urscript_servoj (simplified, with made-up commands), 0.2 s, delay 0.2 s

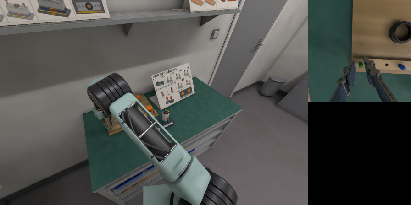R joints -46 58 -10 70 11 52 -8, 499 406 63, 0 1 -100, 67 -74 -1, 24. Torso joints 393. Base. Camera 3 129 734, 72 -5 -69, -7 -100 0
servoj([-0.8057, 1.0131, -0.1674, 1.2283, 0.1905, 0.9117, -0.1367])
rq_move(211)
set_torso([0.393])
set_base([0.000, 0.000, 0.0000])

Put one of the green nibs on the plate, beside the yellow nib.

servoj([-0.8007, 1.0326, -0.1623, 1.2293, 0.1943, 0.8878, -0.1381])
